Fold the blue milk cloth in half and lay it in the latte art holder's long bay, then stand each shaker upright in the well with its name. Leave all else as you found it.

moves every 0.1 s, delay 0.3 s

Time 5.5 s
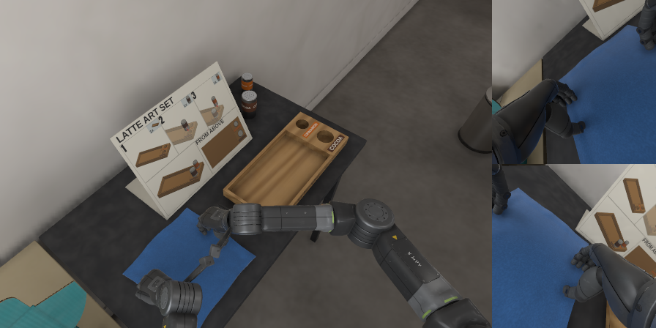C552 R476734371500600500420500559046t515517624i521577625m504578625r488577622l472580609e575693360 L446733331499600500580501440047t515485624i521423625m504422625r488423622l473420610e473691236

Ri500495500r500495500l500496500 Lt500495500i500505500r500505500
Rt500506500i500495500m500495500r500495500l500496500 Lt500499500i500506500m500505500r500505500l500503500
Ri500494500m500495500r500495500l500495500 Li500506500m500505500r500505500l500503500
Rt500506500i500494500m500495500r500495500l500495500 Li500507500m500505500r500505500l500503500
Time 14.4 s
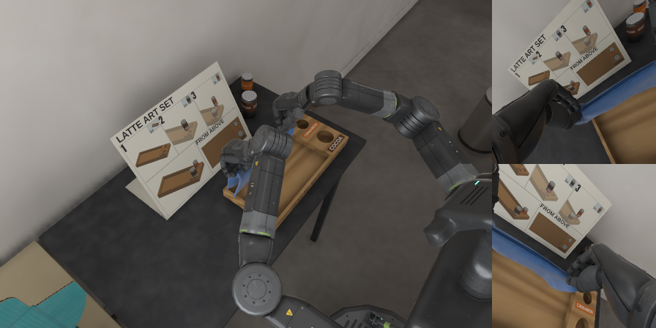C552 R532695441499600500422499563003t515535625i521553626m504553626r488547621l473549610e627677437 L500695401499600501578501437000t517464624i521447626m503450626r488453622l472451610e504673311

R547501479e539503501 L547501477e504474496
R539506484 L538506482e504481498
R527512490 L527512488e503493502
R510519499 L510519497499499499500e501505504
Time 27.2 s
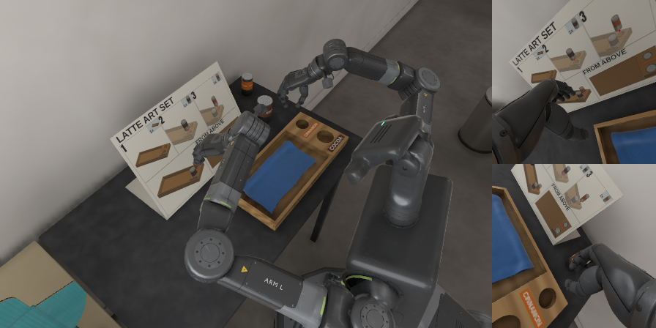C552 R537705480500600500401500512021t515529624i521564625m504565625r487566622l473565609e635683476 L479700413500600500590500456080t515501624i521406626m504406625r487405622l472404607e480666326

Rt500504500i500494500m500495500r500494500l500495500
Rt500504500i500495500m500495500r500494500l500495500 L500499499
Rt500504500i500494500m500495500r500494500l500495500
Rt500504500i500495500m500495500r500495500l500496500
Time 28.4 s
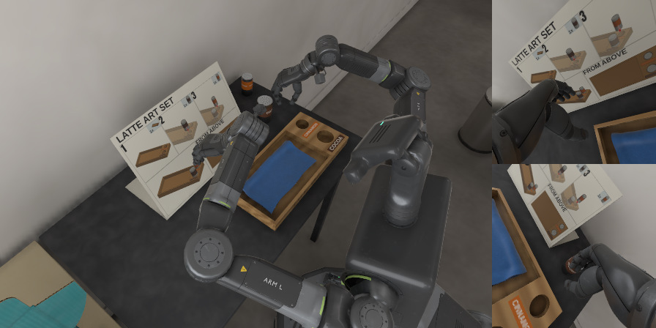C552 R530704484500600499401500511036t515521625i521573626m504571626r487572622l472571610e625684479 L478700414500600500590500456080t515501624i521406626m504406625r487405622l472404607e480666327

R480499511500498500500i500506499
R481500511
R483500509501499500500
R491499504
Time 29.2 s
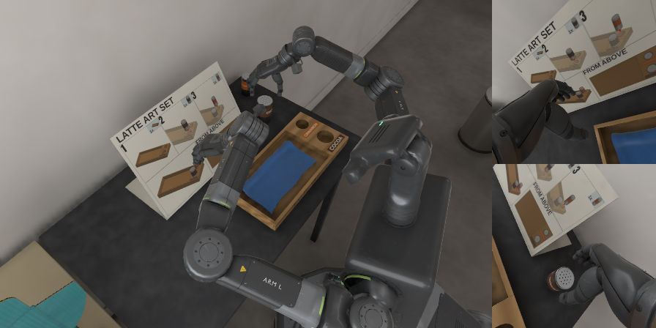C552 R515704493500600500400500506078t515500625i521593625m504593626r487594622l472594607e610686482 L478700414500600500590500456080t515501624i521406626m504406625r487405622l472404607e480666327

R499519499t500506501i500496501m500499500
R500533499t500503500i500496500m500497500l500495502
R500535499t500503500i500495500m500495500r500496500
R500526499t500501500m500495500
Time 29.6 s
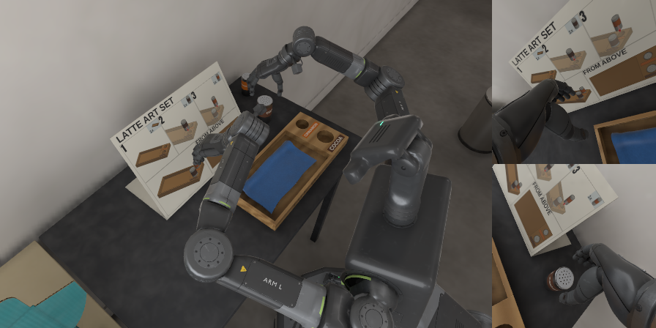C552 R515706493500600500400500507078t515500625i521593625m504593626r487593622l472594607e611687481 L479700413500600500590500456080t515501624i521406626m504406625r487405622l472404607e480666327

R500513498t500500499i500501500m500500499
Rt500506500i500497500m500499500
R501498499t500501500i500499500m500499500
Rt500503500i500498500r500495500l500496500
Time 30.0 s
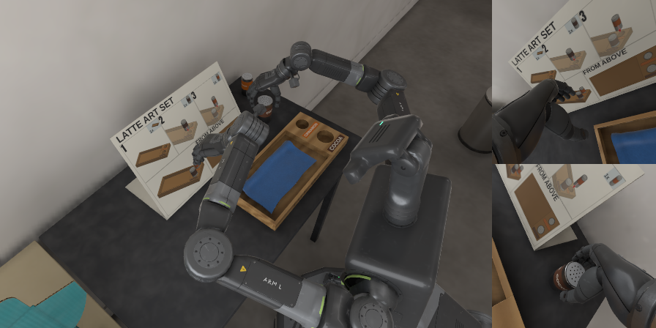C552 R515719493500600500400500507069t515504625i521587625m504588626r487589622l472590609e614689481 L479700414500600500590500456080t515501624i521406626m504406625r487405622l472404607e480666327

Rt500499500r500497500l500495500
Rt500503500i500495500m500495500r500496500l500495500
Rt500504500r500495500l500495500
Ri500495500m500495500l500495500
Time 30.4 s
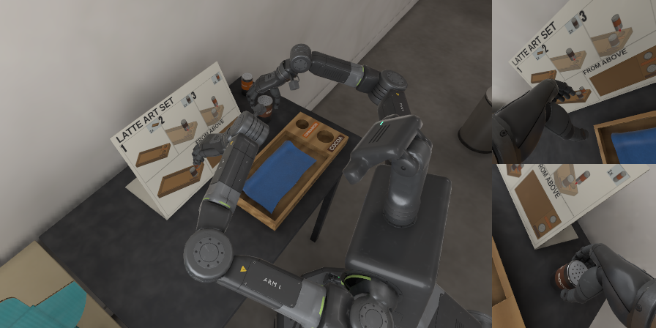C552 R515720493500600500400500507065t515507625i521586625m504588625r487586622l472587609e614689481 L479700413500600500590500456080t515501624i521406626m504406625r487405622l472404607e480666326

Rt500504500i500495500m500495500r500495500l500495500
Rt500504500i500495500m500495500r500495500l500495500
Rt500504500i500495500m500495500r500495500l500495500
Rt500499500i500501500m500495500r500494500l500495500
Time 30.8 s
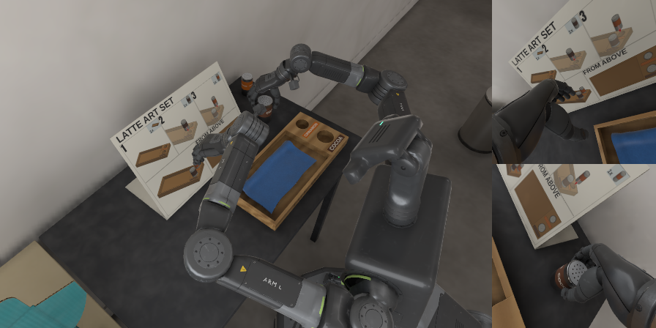C552 R515720493500600500400500507056t515511625i521581625m504582625r487581622l472580609e614689481 L479700413500600500590500456080t515501624i521406626m504406625r487405622l472404607e480666327

Rt500504500i500498500m500499500l500499500
Rt500513498i500494499m500498499
Rt501521497i500489499m500496499
Rt501520496i500489498m500494498
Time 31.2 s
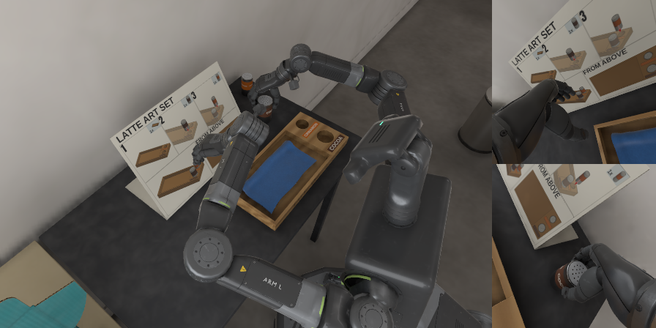C552 R515719493500600500400500507053t515511625i521579626m504578626r487575622l472574609e614689481 L479700413500600500590500456080t515501624i521406626m504406625r487405622l472404607e480666327

Rt501521496i500487498m500491498r500498500l500498500
Rt501520497i500486498
hold
hold
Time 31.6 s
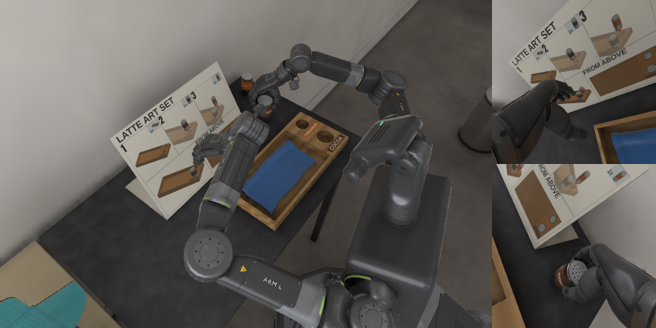C552 R515720493500600500400500507049t515515624i521579625m504579625r487572622l472574609e614689481 L479700414500600500590500456080t515501624i521406626m504406625r487405622l472404607e480666327

R502483498e497493501
R504468496
R511464493500499501500
R520472488500498500500
R529482483500498500500
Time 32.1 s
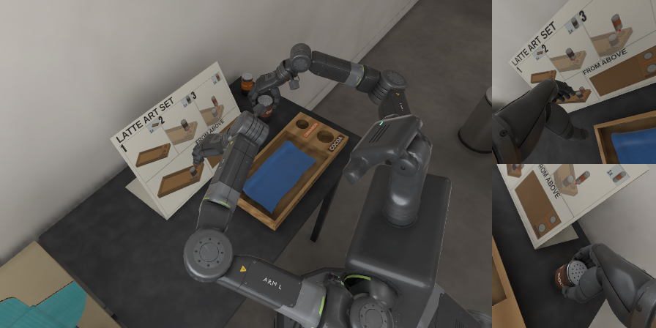C552 R516716493500600500400500507049t515514624i522578625m504578625r487571622l472573609e614687481 L478700414500600500590500456080t515501624i521406626m504406625r487405622l472404607e480667327

R536489479500497500500
R542495476500496500500
R545498474500496500500
R546500473500496500500
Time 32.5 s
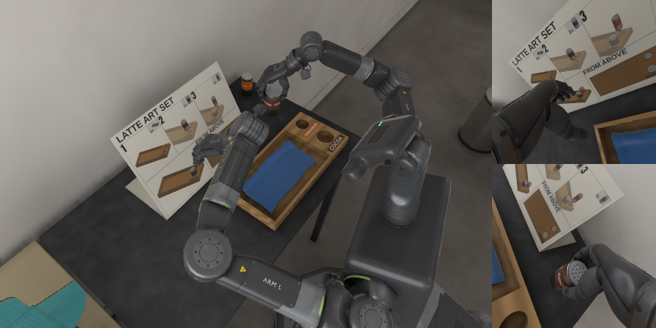C552 R525706488500600500400500504049t515514624i522578625m504578625r487571622l472573609e624685479 L479700413500600500590500456080t515501624i521406626m504406625r487405622l472404607e480666327

R545500474499496499500
R545499474499496499500
R545500474499496500500e545493469
R545500474500496500500e544496465
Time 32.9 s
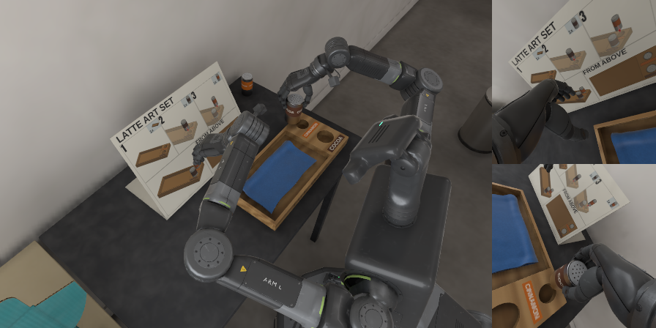C552 R545706477499600501400499498049t515514624i522578625m504578625r487571622l472573609e645681471 L479700413500600500590500456080t515501624i521406626m504406625r487405622l472404607e480667327

R543500475500497500500e539499464
R527499484499498500500
hold
R500499499
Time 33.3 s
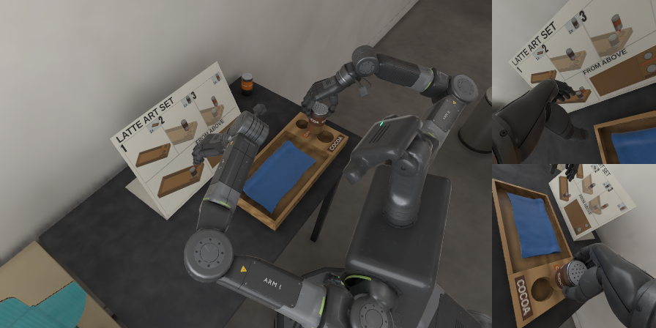C552 R564706467500600501400500493049t515514624i522578625m504578625r487571622l472573609e663679457 L479700413500600500590500456080t515501624i521406626m504406625r487405622l472404607e480667327

hold
R500499499
R500501498
R499504498
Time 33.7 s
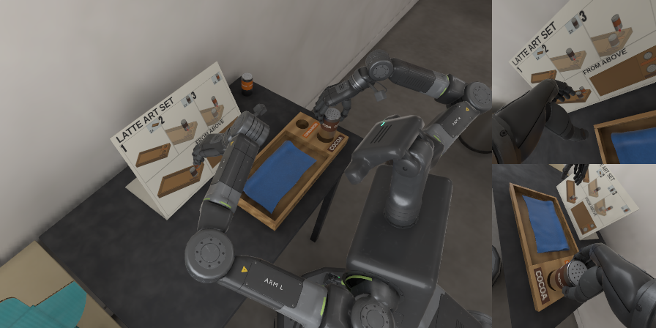C552 R568706464500600500400500492049t515514624i522578625m504578625r487571622l472573609e665679454 L478700414500600500590500456080t515501624i521406626m504406625r487405622l472404607e480667327

R499507498t502521496i498487498
R500509498
R500510499
R500511499
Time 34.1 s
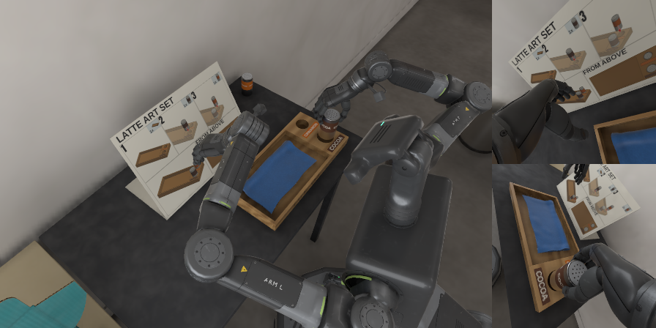C552 R568708464500600500400499492049t515514624i522578625m504578625r487571622l472573609e666678454 L479700413500600500590500456080t515501624i521406626m504406625r487405622l472404607e480666327

R501512499
R501512499
R500507498
hold
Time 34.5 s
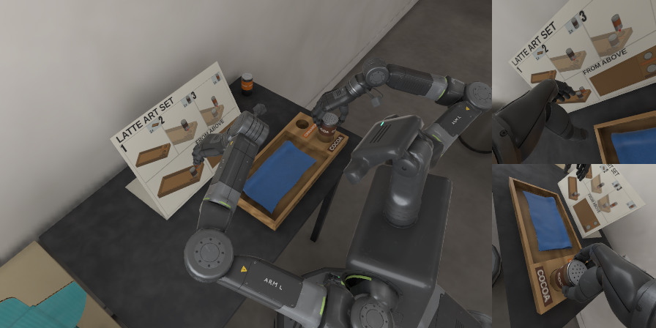C552 R568714464500600500400500492049t516514624i520578625m504578625r487571622l472573609e667678453 L479700413500600500590500456080t515501624i521406626m504406625r487405622l472404607e480666327

hold
hold
R500500499t500511499i500494499m501496499
Rt499500500i500500501m500499500
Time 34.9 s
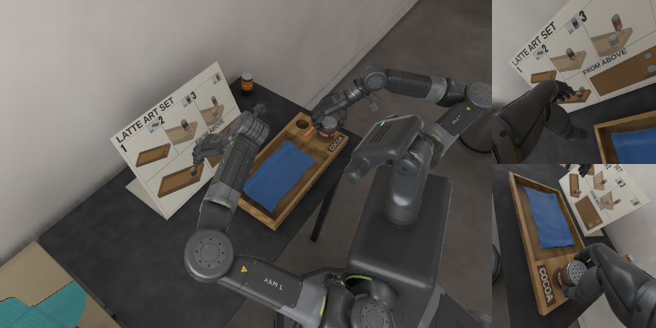C552 R568716464500600500400500492050t516514624i520578625m504578625r487571622l472573609e667678453 L479700413500600500590500456080t515501624i521406626m504406625r487405622l472404607e480666327

Rt500499500i500501500m500501500r500501500l500501500
Rt500499500i500502500m500502500r500502500l500502500
Rt500499500i500502500m500503500r500503500l500503500
R501499499t500498500i500503500m500503500r500504500l500504500
Rt500492500i500508500m500508500r500512500l500513500
Rr500514500l500514500
Rt499495500i501505500r500512499
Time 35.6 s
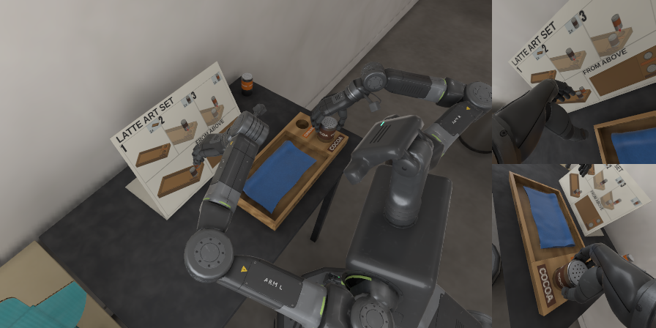C552 R568717464500600500400500492055t516511624i520581626m504581625r487574622l472576609e667678453 L479700414500600500590500456080t515501624i521406626m504406625r487405622l472404607e480667327

Rt499499500
Rt499501500
hold
hold
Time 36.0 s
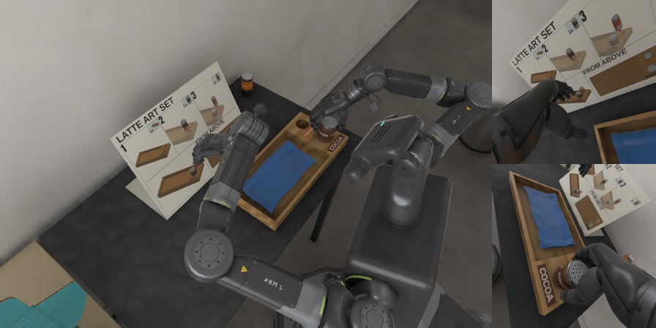C552 R568717464500600500400500492069t515504624i521588626m504588625r487589621l472590609e667678453 L479700413500600500590500456080t515501624i521406626m504406625r487405622l472404607e480666327

hold
R500496499
R500493499
R500486499t500499500i500501500m500502500r500501500l500501499
R500479499
R496474503500501500500t500498500i500502500m500502500r500502500l500502499
R490474509500503500500l501500500
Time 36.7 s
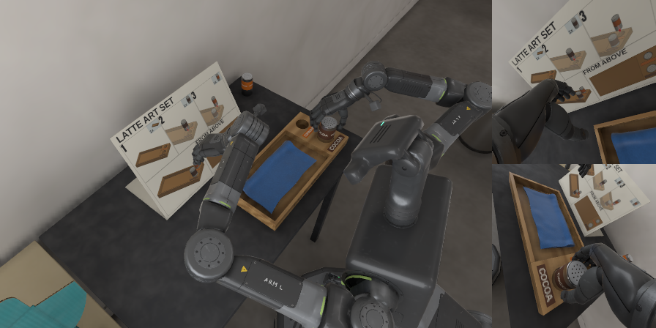C552 R568715464500600500400500492068t515505624i521588626m504588625r487589621l472590609e666678453 L479700413500600500590500456080t515501624i521406626m504406625r487405622l472404607e480667327

R482479516500505499500t500499500i500501500l501499501
R475486523500506499500
R469493529500508500500t500501500i500499500r500499500l500501500
R465498534501509500500
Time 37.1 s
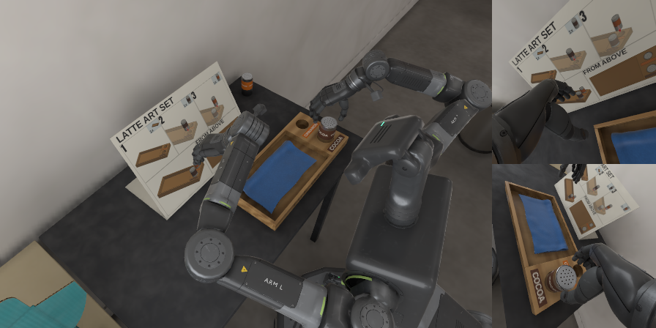C552 R565705467500600500400500495072t515504624i521590626m504590625r487591621l472591608e660678459 L479700413500600500590500456080t515501624i521406626m504406625r487405622l472404607e480666327

R464501536501509500500t500502500i500501500m500499500l500501500
R463502536501510501500t500501500i500499500
R463502536501510501500t500502500i500500499r500499500
R462501536501510500500t501500500i500499500
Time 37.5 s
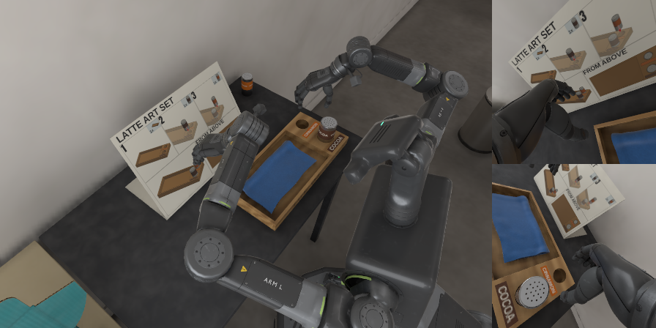C552 R551703481501600499400501506071t515504624i521589626m504590625r487590621l473592608e645680471 L479700414500600500590500456080t515501624i521406626m504406625r487405622l472404607e480666327

R462501536501510500500t500502500i500501500l500499500e456510515
R462501537501510500500t500499500i500499500e455505512
R463501537502510500500t499500500m500499500r500499500
R463501537502510501500l500499501
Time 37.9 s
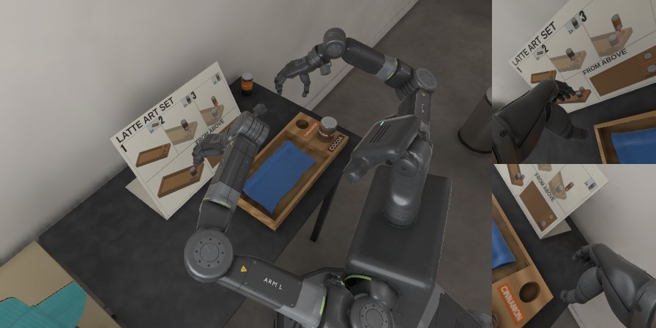C552 R534704496500600499402501521069t515505624i521589625m504589625r487589621l473591608e626685479 L479700413500600500590500456080t515501624i521406626m504406625r487405622l472404607e480666326

R463501537502510501500t500501500i500499500l500500501
R463501536501509500500
R462500537501509500500m500499500
R462500537502510501500
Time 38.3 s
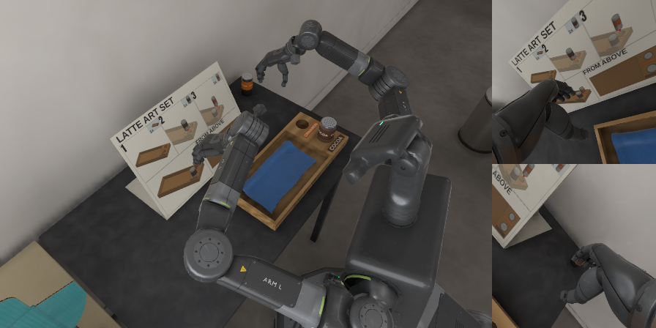C552 R518705513500600499406500535068t515505624i521588625m504588625r487589621l473590609e606686482 L478700413500600500590500456080t515501624i521406626m504406625r487405622l472404607e480666326

R472500528502508501500
R488499513502504500500
hold
hold
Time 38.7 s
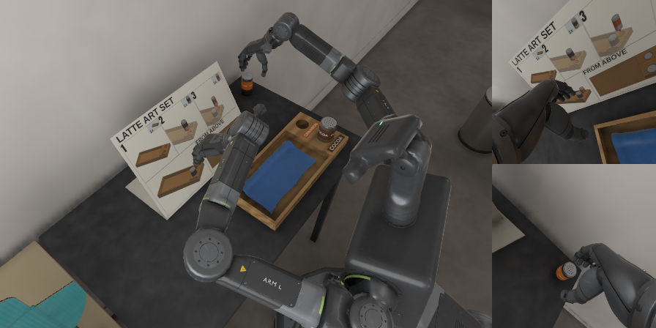C552 R501707529500600498412501548067t515506624i521588625m504588625r487589621l473588609e584684479 L478700414500600500590500456080t515501624i521406626m504406625r487405622l472404607e480666326

R501498499
R500508498t500503500i500498500r500498500l499500500
R499525497t500509500i500495500m500498500
R500534497t500505500m500495500r500495500l500498500
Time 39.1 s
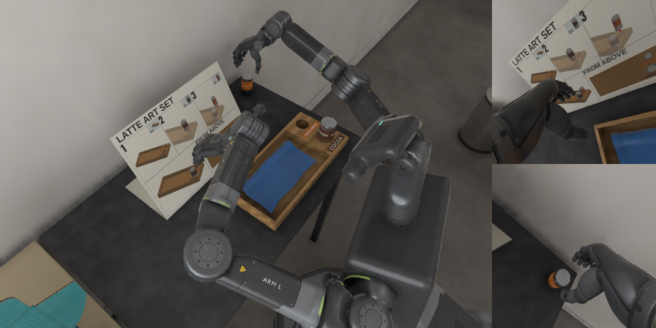C552 R500706531500600500413500549067t515506624i521588625m504587625r487589621l473588609e583683479 L479700413500600500590500456080t515501624i521406626m504406625r487405622l472404607e480666327

R500532497t500503500i500496500r500495500l500499499e508513501
R501522498t500501500i500499500m500499500l500498499
R501509498t500508500i500496500m500499500l499500498
Rt500502500i500498500l499504498
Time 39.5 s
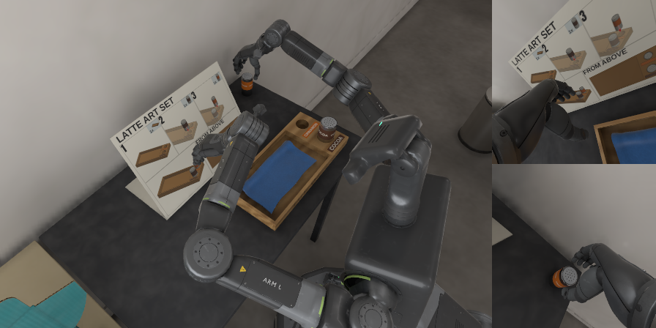C552 R499718530500600500413500549057t515512624i521583625m504584625r487585621l473584610e586689480 L478700414500600500590500456080t515501624i521406626m504406625r487405622l472404607e480666327

Rt500507500i500495500m500496500l499502498
R501498499t500502500i500496500m500495500r500495500l500502499
Rt500504500i500495500m500495500l500495500
Rt500503500i500495500m500495500r500495500l500495500
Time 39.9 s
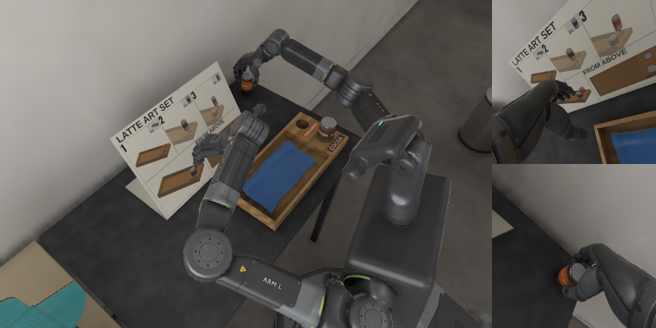C552 R500722530500600500413500549050t515516624i521580625m504583625r487582621l473584610e587690480 L479700413500600500590500456080t515501624i521406626m504406625r487405622l472404607e480666326

Rt500504500i500495500m500495500r500495500l500495500
Rt500499500i500498500m500495500r500495500l500495500
Ri500501500m500495500r500495500l500495500
Rm500495500r500495500l500495500
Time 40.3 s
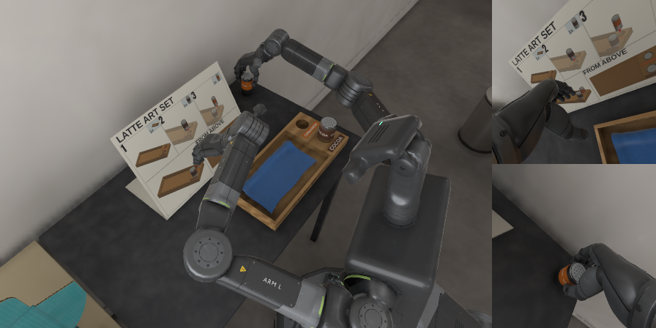C552 R500722530500600500413500549042t515519625i521575625m504577625r487577621l473580609e587690480 L479700413500600500590500456080t515501624i521406626m504406625r487405622l472404607e480666327

Rt500504499i500497499m500500499r500495500l500494500
Rt501512498i500494499m500499499
Rt501515497i500492499m500498499
Rt500512498
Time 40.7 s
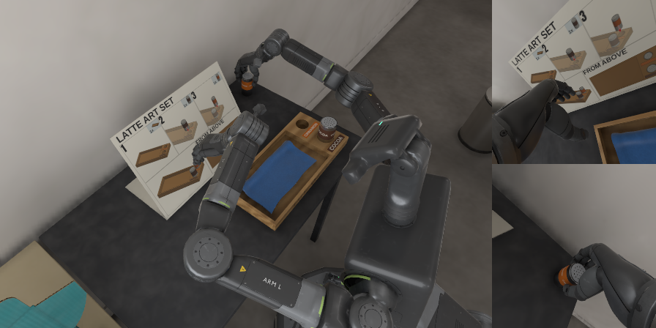C552 R500722530500600500413500549041t515518625i521575626m504572626r487571621l473574609e587690480 L479700413500600500590500456080t515501624i521406626m504406625r487405622l472404607e480666327

Rm501496499l500499500
Rm501495499
hold
Rt501511498
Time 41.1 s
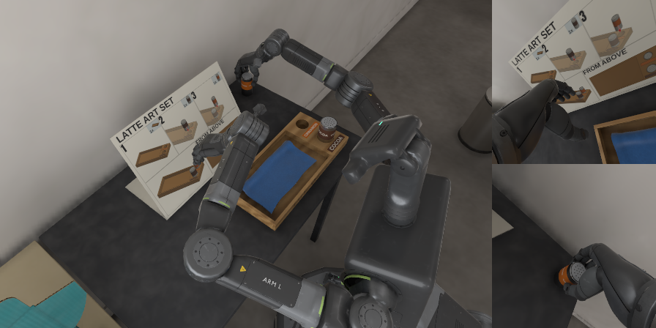C552 R500722530500600500413500549038t515521624i521574625m503574625r487568621l473570609e587690480 L479700413500600500590500456080t515501624i521406626m504406625r487405622l472404607e480666327

R501490498
R502475497
R506466492500498500500
R512468485500495500500t501512498i499492499
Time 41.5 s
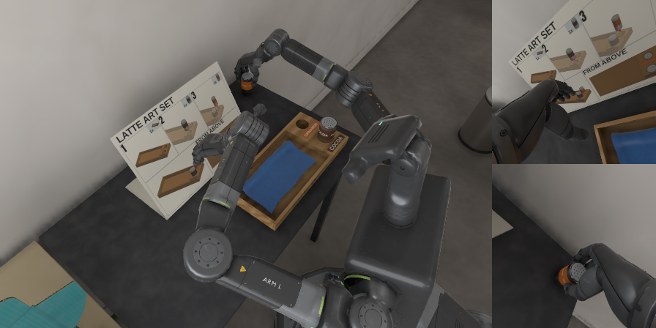C552 R500721530500600500413500549038t515521624i522574625m504573625r487568621l472570609e587690480 L479700414500600500590500456080t515501624i521406626m504406625r487405622l472404607e480666327

R520477479500493500500t501514498 L501499498
R527485473500491500500t502515497i499491498m500495498
R532493467500489500500t502516497i499490498
R534497463500488500500
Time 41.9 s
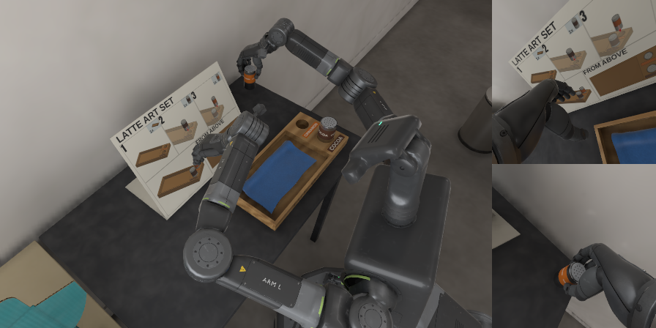C552 R504709525500600500410500544038t515521624i521574626m504573625r487568621l472570609e592686481 L479700413500600500590500456080t515501624i521406626m504406625r487405622l472404607e480666326

R535499461499488500500m500495499
R536500461499488500500e545495496
R536500461499487500500
R537500460499487499500
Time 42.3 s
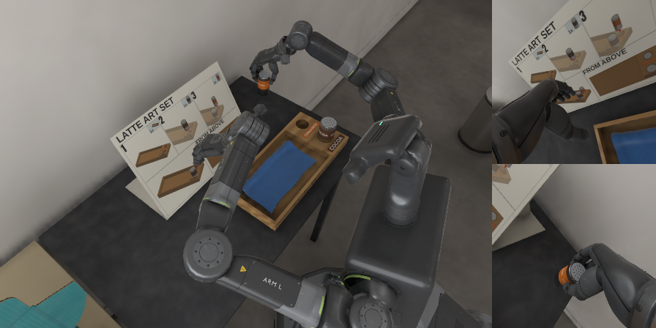C552 R519708510500600501404499528037t516521624i521573625m504573625r487568621l472570609e611688481 L479700413500600500590500456080t515501624i521406626m504406625r487405622l472404607e480666326

R536500461499487499500
R535500461499487500500
R535500461499488500500
R536499461499488500500t500516497i500490498
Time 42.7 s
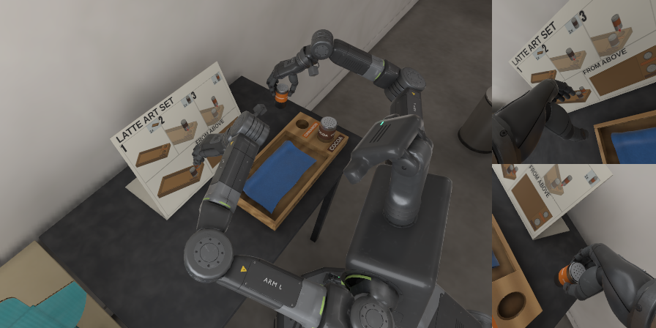C552 R534708494500600501400500510037t516521624i521573625m504573625r487568621l472570609e630684478 L479700413500600500590500456080t515501624i521406626m504406625r487405622l472404607e480666326

R528499470499490500500
R514499485
hold
hold
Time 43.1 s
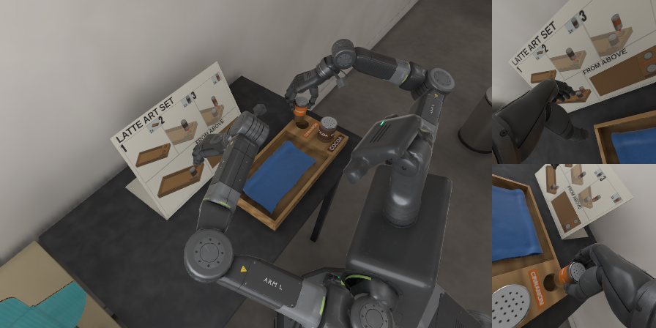C552 R548709479500600501400500493037t515521624i521573625m504573625r487568621l472570609e646679470 L479700413500600500590500456080t515501624i521406626m504406625r487405622l472404607e480666326

hold
hold
R501501499
R502505499
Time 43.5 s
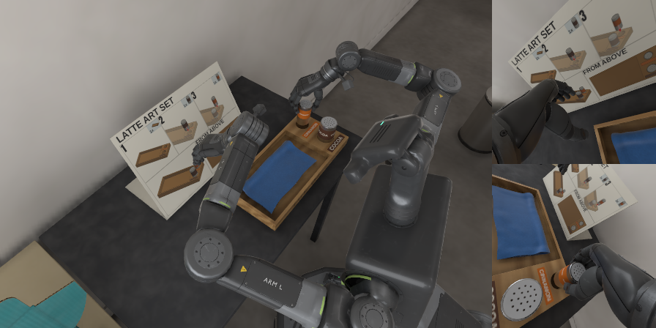C552 R549709478500600500400500492037t515521624i521573625m504573625r487568621l472570609e647678470 L478700413500600500590500456080t515501624i521406626m504406625r487405622l472404607e480666326

R502507499
R501508499
R501510499e502503499
R501512499
